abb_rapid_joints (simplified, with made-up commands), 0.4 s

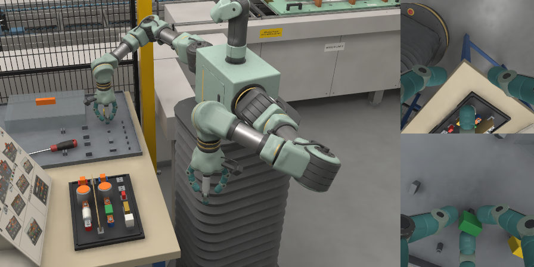R joints 82 86 -105 108 -121 81 -80, 342 -505 895, 1 0 -100, -17 -99 0, 23, tips 0 -19 146, 17 10 147, -16 10 147. L joints 138 78 -112 130 -113 129 66, 303 370 1157, 0 0 -100, 51 86 0, 48, tips 0 32 146, 28 -16 146, -28 -16 147. Torso joints 428. Base. Camera 777 1275 2027, -37 -75 -56, -90 43 3
T_ROB_R: MoveAbsJ [81.7,86.5,-104.5,108.2,-121.1,80.6,-79.8], v10, fine, tool0;
T_ROB_R: g_MoveTo 22.7;
T_ROB_R: Set_thumb [0.0,-19.5,146.3];
T_ROB_R: Set_index [17.0,10.1,146.5];
T_ROB_R: Set_middle [-16.2,9.7,146.9];
T_ROB_L: MoveAbsJ [138.0,78.3,-112.1,130.4,-112.6,128.8,66.4], v10, fine, tool0;
T_ROB_L: g_MoveTo 48.0;
T_ROB_L: Set_thumb [0.0,32.3,146.4];
T_ROB_L: Set_index [27.5,-16.0,146.4];
T_ROB_L: Set_middle [-27.6,-16.0,146.8];
Set_torso [428.0];
Set_base [0.0,0.0,0.0];

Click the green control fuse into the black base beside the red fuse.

T_ROB_R: g_MoveTo 0.0;
T_ROB_R: Set_thumb [0.0,-12.2,146.3];
T_ROB_R: Set_index [9.3,5.9,146.7];
T_ROB_R: Set_middle [-7.8,4.5,146.1];
T_ROB_L: g_MoveTo 48.1;
T_ROB_L: Set_index [27.6,-16.0,146.3];
T_ROB_L: Set_middle [-27.6,-16.0,146.7];
